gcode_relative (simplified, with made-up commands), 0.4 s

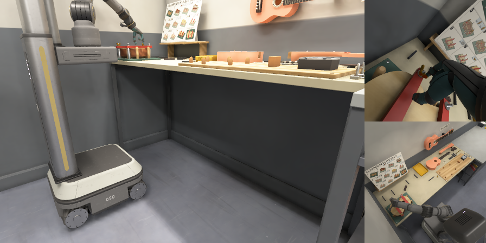R 524 321 919, 0 0 -100, 100 -2 0, 30, tips 12 12 104, 10 74 105, 5 37 62. Base. Camera -286 -1228 877, 58 74 -32, 78 -62 -1

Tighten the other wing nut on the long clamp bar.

G91 G1 X0.0 Y0.0 Z0.0 A0.0 B0.0 C0.0 S13.2
M100 (index) 2.1 -5.8 -1.6
